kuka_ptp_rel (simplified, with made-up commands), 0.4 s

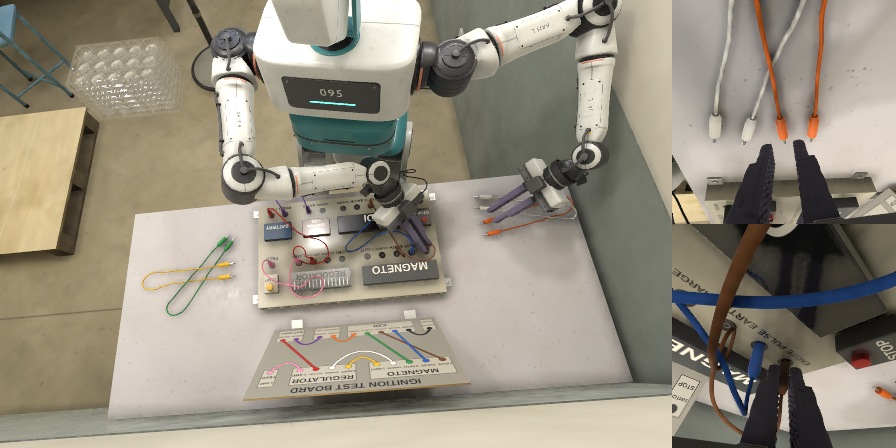R joints 85 -12 -112 102 -146 57 83, 337 250 58, 39 57 -72, -82 57 0, 10. L joints 77 123 -110 113 -50 55 82, 221 434 47, 29 -54 -79, 89 46 0, 21. Torso joints 336. Base. Camera 666 150 1017, -34 -14 -93, -16 98 -9

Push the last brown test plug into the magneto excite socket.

R: PTP_REL {A1 -0.61, A2 -0.95, A3 -1.23, A4 -2.04, A5 0.66, A6 -1.13, A7 -0.41}
R: GRIP(0.4)
L: PTP_REL {A1 0.07, A2 -0.27, A3 -0.11, A4 -0.32, A5 0.11, A6 0.06, A7 -0.05}
